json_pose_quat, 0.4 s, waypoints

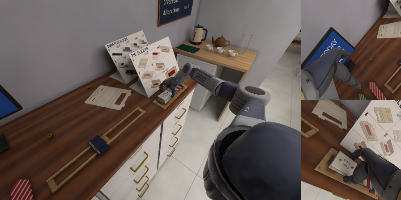R 601 -469 44, 0 0 -100, 95 33 0, 63, tips 15 7 124, 23 85 126, 7 85 125, -10 41 60, -22 40 54. L 535 255 362, 0 0 -100, -100 0 0, 96, tips 15 12 123, 21 -106 124, 4 -106 125, -13 -107 122, -28 -104 102. Base. Head -31 43. Camera 105 -44 591, 62 -38 -69, -52 -86 0
{"right": {"position": [0.601, -0.469, 0.044], "rotation": [0.000, -0.581, -0.814, -0.001], "gripper": 0.063, "thumb": [0.015, 0.007, 0.124], "index": [0.023, 0.085, 0.126], "middle": [0.007, 0.085, 0.125], "ring": [-0.010, 0.041, 0.060], "little": [-0.022, 0.040, 0.054]}, "left": {"position": [0.535, 0.255, 0.362], "rotation": [0.001, 0.707, -0.707, -0.001], "gripper": 0.096, "thumb": [0.015, 0.012, 0.123], "index": [0.021, -0.106, 0.124], "middle": [0.004, -0.106, 0.125], "ring": [-0.013, -0.107, 0.122], "little": [-0.028, -0.104, 0.102]}, "base": [0.000, 0.000, 0.000], "head": [-0.541, 0.752]}

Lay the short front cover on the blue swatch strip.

{"right": {"position": [0.597, -0.455, 0.069], "rotation": [0.000, -0.578, -0.816, -0.002], "gripper": 0.064, "thumb": [0.015, 0.006, 0.124], "index": [0.023, 0.087, 0.125], "middle": [0.007, 0.087, 0.125], "ring": [-0.010, 0.041, 0.063], "little": [-0.022, 0.039, 0.059]}}
